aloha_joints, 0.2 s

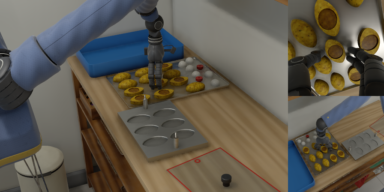R joints 122 11 -127 102 -54 24 -54, 750 21 30, 0 0 -100, -62 -78 0, 67, tips 0 -45 177, 15 44 179, -15 44 178. Torso joints 535. Base. Camera -161 -1623 958, 40 79 -47, 87 -48 -6
[2.123, 0.199, -2.224, 1.779, -0.947, 0.416, -0.939, 0.44, 0.000, -0.045, 0.177, 0.015, 0.044, 0.179, -0.015, 0.044, 0.178, 0.535, 0.000, 0.000, 0.000]

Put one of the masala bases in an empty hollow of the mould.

[2.123, 0.199, -2.224, 1.779, -0.947, 0.416, -0.939, 0.38, 0.000, -0.040, 0.177, 0.015, 0.039, 0.179, -0.015, 0.039, 0.178, 0.535, 0.000, 0.000, 0.000]
